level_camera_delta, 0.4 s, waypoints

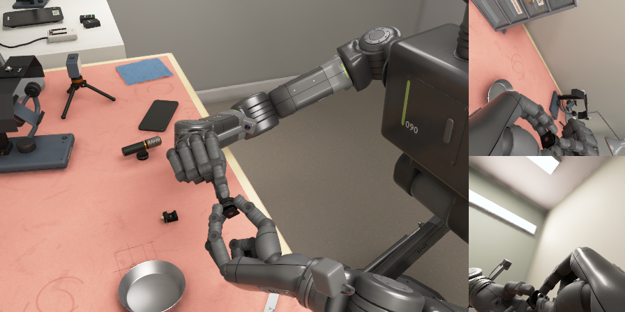R -15 394 462, 32 25 -92, -16 -94 -31, 0, tips 13 37 124, 17 54 125, 6 44 68, -10 40 60, -21 40 54. L -5 402 434, -33 -23 92, 84 -51 18, 14, tips 15 -31 124, 24 -58 126, 6 -61 125, -10 -43 56, -22 -42 51. Camera 616, 0 58 81, 100 0 0

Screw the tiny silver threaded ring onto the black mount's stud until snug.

R501499499521516439500t504511497i501491497m500500497r500501497l500501497 L499500500500500500486t503475491i497513495m500511495r499501500l500500500
